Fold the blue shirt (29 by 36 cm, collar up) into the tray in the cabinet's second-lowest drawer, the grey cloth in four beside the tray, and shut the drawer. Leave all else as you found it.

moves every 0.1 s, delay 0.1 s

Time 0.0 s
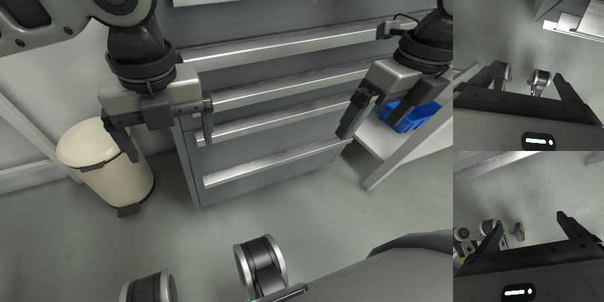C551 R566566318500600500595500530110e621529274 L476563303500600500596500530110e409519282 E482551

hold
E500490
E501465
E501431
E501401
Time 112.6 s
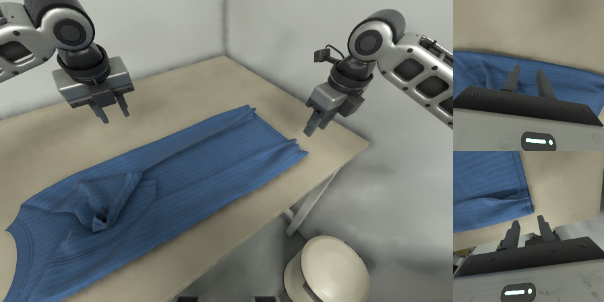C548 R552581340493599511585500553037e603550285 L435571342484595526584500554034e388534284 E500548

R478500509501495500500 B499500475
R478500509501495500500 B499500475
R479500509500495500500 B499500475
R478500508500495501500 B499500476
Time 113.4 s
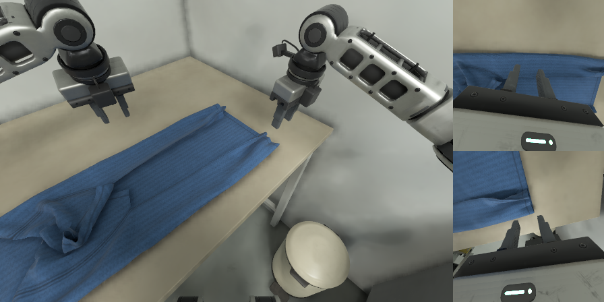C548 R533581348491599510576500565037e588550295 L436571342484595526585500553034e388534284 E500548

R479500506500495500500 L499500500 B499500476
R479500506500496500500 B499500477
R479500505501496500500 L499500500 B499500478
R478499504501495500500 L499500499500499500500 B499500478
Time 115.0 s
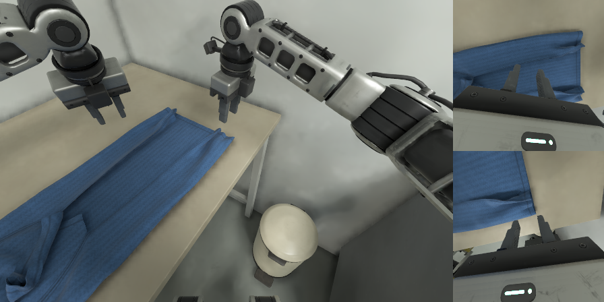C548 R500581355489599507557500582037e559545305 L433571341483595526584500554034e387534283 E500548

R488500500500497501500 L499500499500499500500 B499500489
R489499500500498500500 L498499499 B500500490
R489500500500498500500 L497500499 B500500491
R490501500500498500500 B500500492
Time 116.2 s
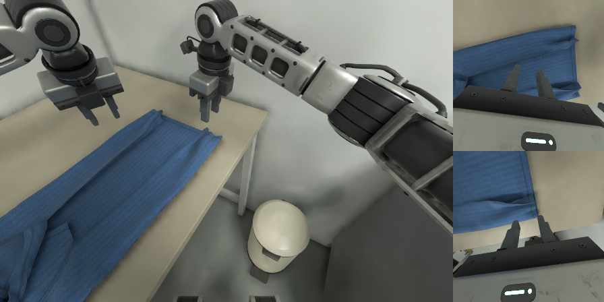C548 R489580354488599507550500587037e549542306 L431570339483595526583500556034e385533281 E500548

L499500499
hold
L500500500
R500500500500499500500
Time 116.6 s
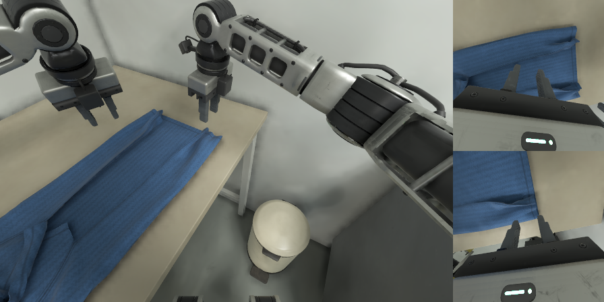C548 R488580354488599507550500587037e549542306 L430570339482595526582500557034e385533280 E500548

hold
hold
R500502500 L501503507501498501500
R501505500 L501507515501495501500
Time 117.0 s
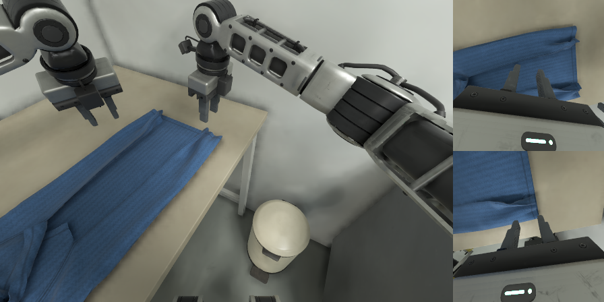C548 R488580354488599507549500587037e549542306 L430570339482595526582500557034e385533280 E500548

R502509500 L502511524501492502500
R502511499 L503513529502490503500
R501512499 L504514532503489503500
R501511499 L503514532503489503500
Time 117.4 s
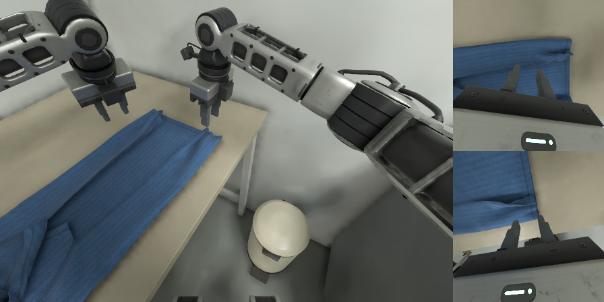C548 R489584354488599507549500587037e550544305 L432575350476594525574501567034e391534287 E500548

R501511499 L503514532503489503500
R501512499 L504514533503489503500
R501512500 L504514533503490503500
R501511500 L503515532503490502503e530500518
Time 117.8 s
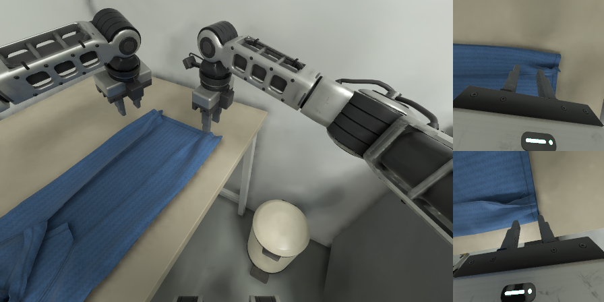C548 R489589354488599507549500587037e550546305 L433581364468592524562502578034e402537296 E500548

R501511500 L503515531503489502500e532500516
R501512500 L503516530503490503500
R500512500 L503521527502493502500
R500511500 L502524523
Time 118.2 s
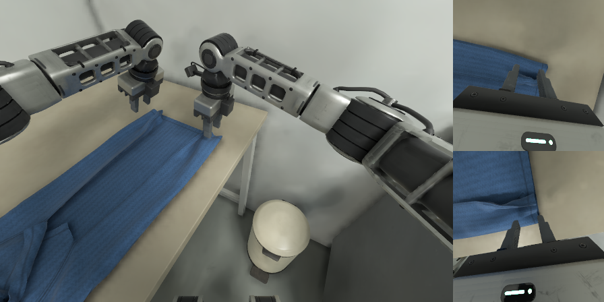C548 R489594354488599507549500587037e551549304 L435589377461589521549501587037e417538303 E500548

R500508499 L501522517501500500500
R500506500 L501516512
R500503500 L500508506
L500503502
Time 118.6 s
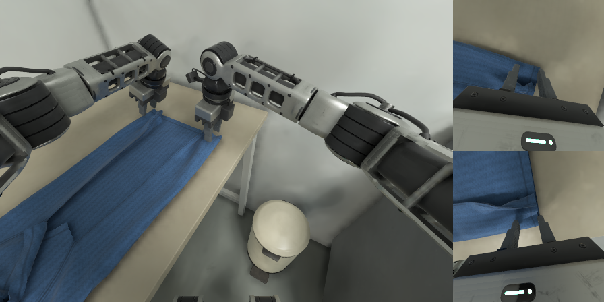C548 R489598354488599506549500587037e551551304 L435597384460589522548500588037e429541306 E500548

R500500500
hold
R500500500500501500504 L500500500500500500504
R498503495 L498503497
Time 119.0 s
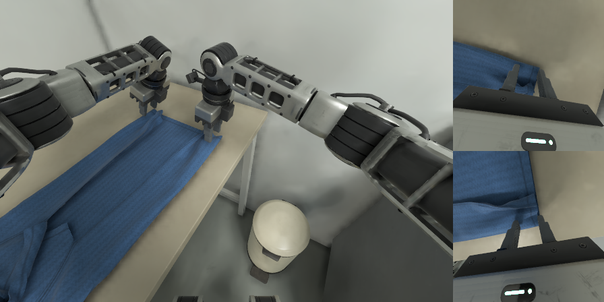C548 R489598354488599507549500587037e551551304 L435597384460589522548500587038e429542306 E500548

R496506492 L497506495
R497509494 L497508496
R499510498 L499509499
R501510500 L500509500
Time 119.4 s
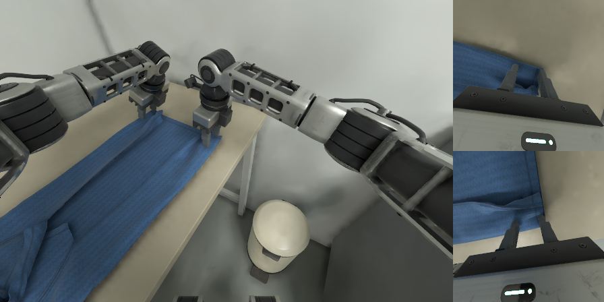C548 R488601351488599507550500587041e551553303 L434600383460589522548500588041e427543305 E500548

R500509500 L500509500
R500507500 L500507500
R500505500 L500505500
R500503500 L500504500
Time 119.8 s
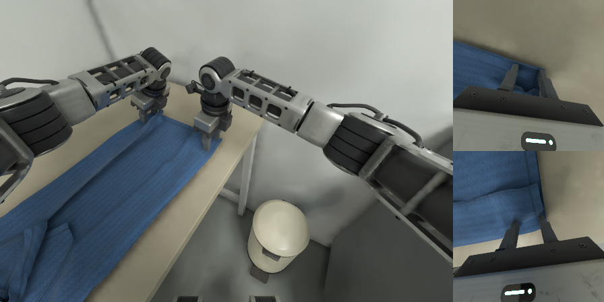C548 R488604351488599507550500587041e551554303 L434603383460589522548500588041e428545305 E500548

R500503500 L500505500
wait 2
L500504500
R500503500500500500492 L500503500500500500492
hold
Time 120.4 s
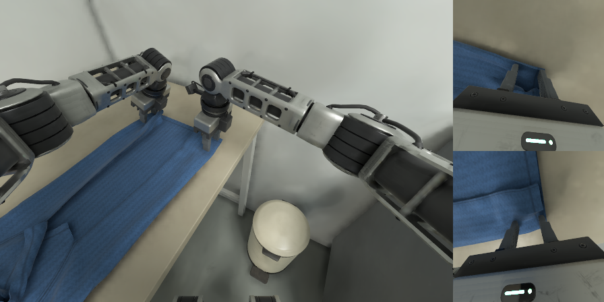C548 R488604352487599507550500587039e551555303 L434603383460589522548500588041e428545305 E500548

R500503499500500499496 L499503499500500500494
L499503498
R499503498500500500493 L498503498499500500495
L498503498
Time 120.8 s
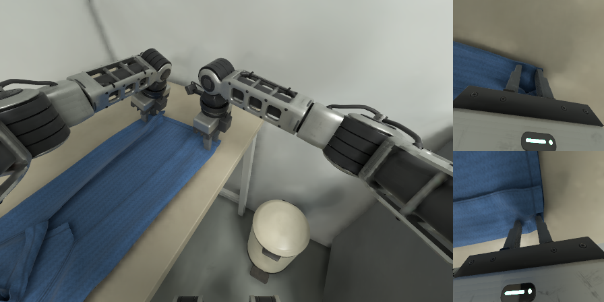C548 R488604351488599507550500587024e551555302 L434603382460589523548499588025e427545305 E500548

R499503498499500500496 L498503498499500500494
L498503497
R499503498500500499493 L498503498499500500494
L498503498
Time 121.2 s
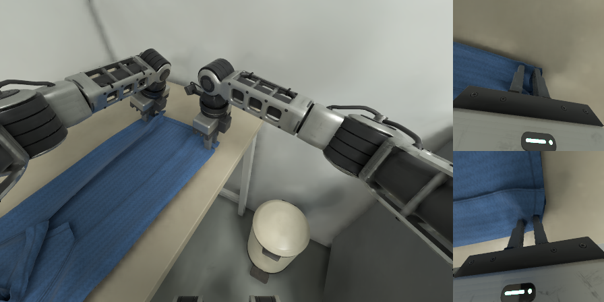C548 R487604350487599507550500587013e551555302 L434603382460589522549500587014e426545305 E500548

R499503498499500500496 L498503498500500500496
R499503497 L498503497
R499503498499500500497 L498503498499499500497
R499503498 L498503498
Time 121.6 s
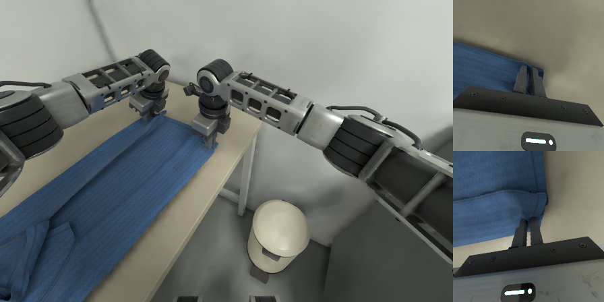C548 R487604350487599507550500587005e551555302 L433603381460589523549499587005e424545304 E500548

R499503498 L498503497
R499503497 L497503497
hold
L498503498
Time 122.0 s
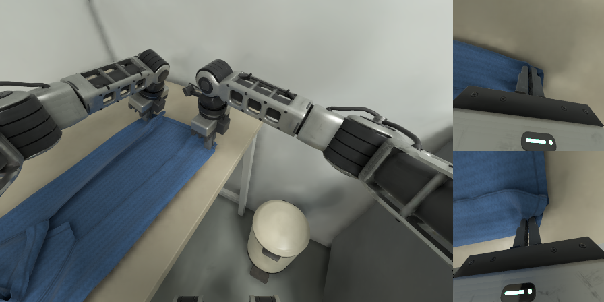C548 R487604349487599507550500587005e551556302 L433603380460589522548500588005e424545304 E500548

hold
hold
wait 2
R499500498 L498500499
R499496498 L498496498
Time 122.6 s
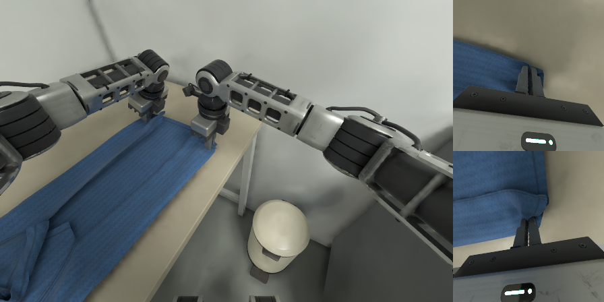C548 R487604349488599507550500587005e551556302 L433603380460589522548500588005e423545304 E500548

R499491497 L497491497
R499488497 L498487497500500500495
R498485496 L498485496
R497484496 L497484496
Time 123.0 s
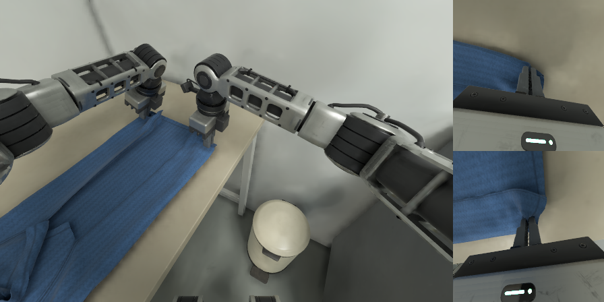C548 R486600348488599507550500587004e551554302 L432599379460589522548500588003e421544303 E500548

R498485496 L498485496
R498488497 L498488497e493491498
R499493498
R500498499 L500498500
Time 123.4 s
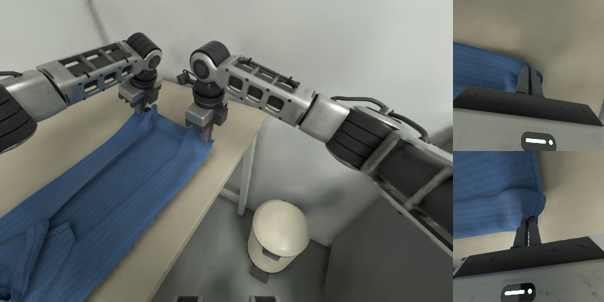C548 R485594346488599507550500587004e551552303 L431593377460589522548500588003e418541303 E500548

hold
L500500500
hold
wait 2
R496499494 L496499494
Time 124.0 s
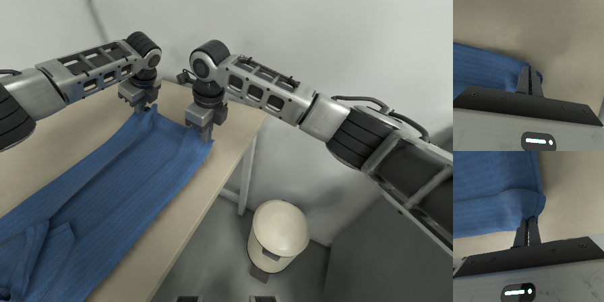C548 R485594346488599507550500587004e551552303 L431593377460589522548500588003e418540303 E500548

R493497488 L493498488
R491496484e501500500 L491497483501500499500
R490496482500500501500e501500500 L490496482
R490496482 L489496482
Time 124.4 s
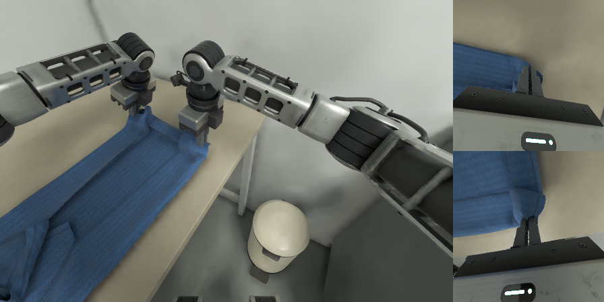C548 R482593341487599507550500587004e551552303 L428592372461589523548499588003e411541300 E500548

R490497481 L490496482500500500500
R491497483 L491497483
R492497486500500501500 L492497486
R495498492 L495498492500500500500
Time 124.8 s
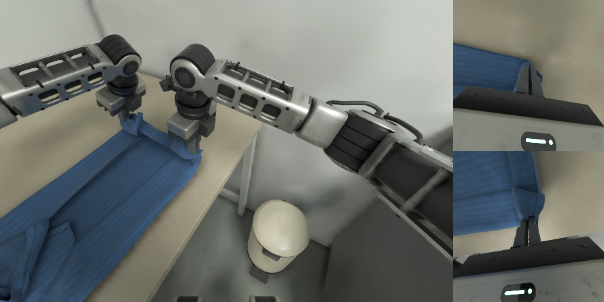C548 R478591333487599507550501587004e551553303 L424590364461589523548498587003e402541295 E500548

hold
hold
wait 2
R500499500 L500499500
R500494500e501493500 L500494500e499492500
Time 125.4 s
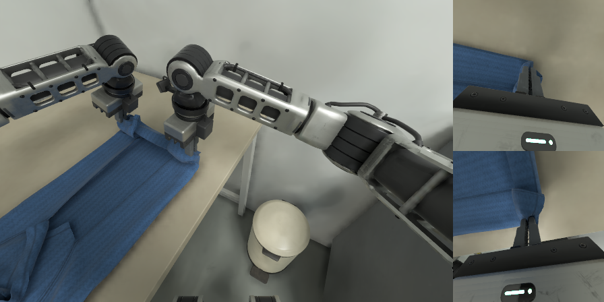C548 R477591332486599507550501587004e550554303 L423590363461589523548498587003e400541294 E500548

R500485500e501484500 L500485500e499483500
R500478500e500478500 L500477500e500478500
R500475500e500476500 L500475500e500477500
R500474500e500476501 L500475500e500476500
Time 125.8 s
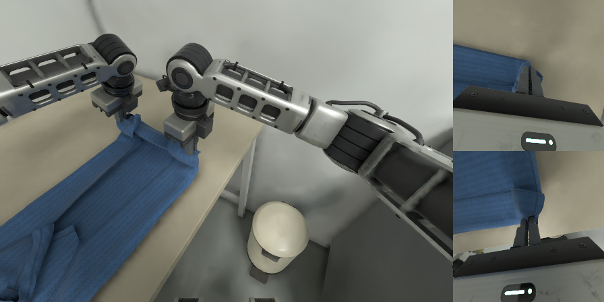C548 R477591332486599507550501587004e550552303 L423589363461589523548498587003e400539294 E500548

R500477500e500479500 L500477500e500478500
R500483500e500482499 L500483500e500481500
R500492500e501488499 L500492500e500488500
hold
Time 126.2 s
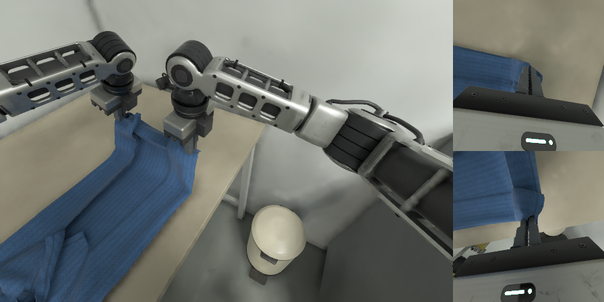C548 R477590332486599507550501587004e550552303 L423588363461589523548498587003e400539294 E500548

hold
hold
hold
hold
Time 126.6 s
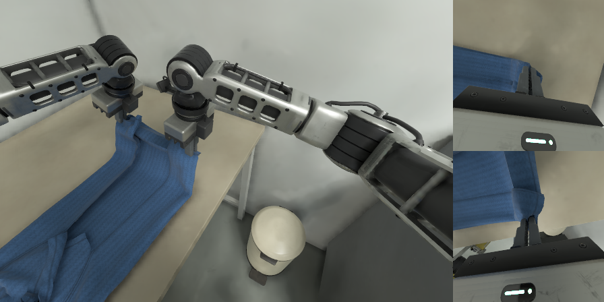C548 R477591332486599507550501587004e550553303 L423590363461589523548498587003e400540294 E500548

R498497496 L498497496
R496494492500500501500 L495494492501500500500
R493491487 L493491488
R491489484500500502500 L491489485501500500500
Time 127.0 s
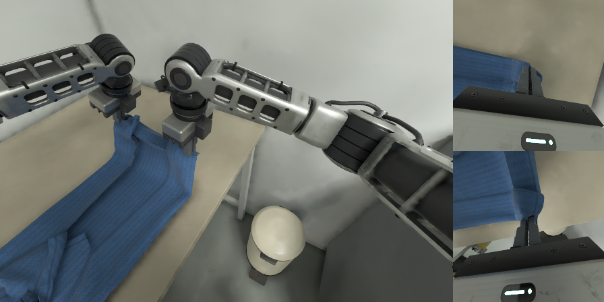C548 R476590330485599507550501587004e550553303 L422588361461589524549498587003e398540292 E500548

R489487482 L489488482502501500500
R489486480500499502500 L488486480
R488485479500499502500 L488486479502500500500
R488485479499500503500 L488486480
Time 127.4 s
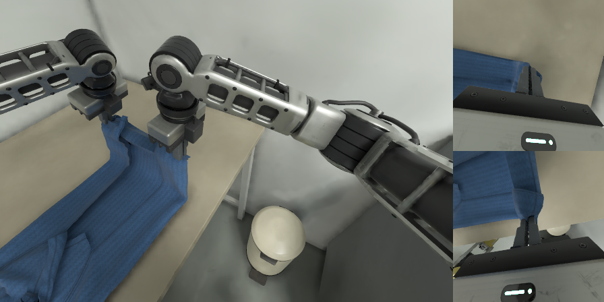C548 R472584323483598507549502587004e548553303 L418583354461588527550496587003e391538286 E500548

R488485480499500503500 L488486480501500500500
R488486480e494491502 L488485480502501500500
R488485479500499502500e495485504 L488485479
R488485479500499503500e494487503 L488486479502500500500
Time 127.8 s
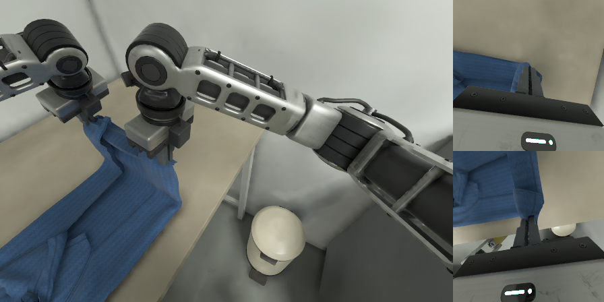C548 R467578314479598506549505587004e545551303 L412577345461587530550493586003e383536278 E500548

R489486480499500503500e493488502 L489486480502500500500
R488486480499500502500e493485502 L488486480502500500500
R488485479500500502500e490487501 L488485480502500500500
R488485479500499502500e489490500 L488486479
